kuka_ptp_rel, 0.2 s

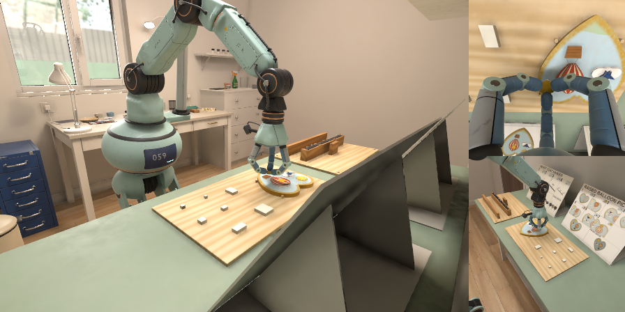R joints -6 42 84 -1 47 -53, 554 65 62, -1 0 -100, 49 87 -1, 15, tips 0 -16 133, 13 7 132, -13 8 133. Torso joints 270. Base. Camera 946 -482 335, -66 68 -32, 71 70 1

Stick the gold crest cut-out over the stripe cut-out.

PTP_REL {A1 -2.45, A2 2.01, A3 -3.45, A4 -0.44, A5 1.48, A6 2.70}
GRIP(0.4)
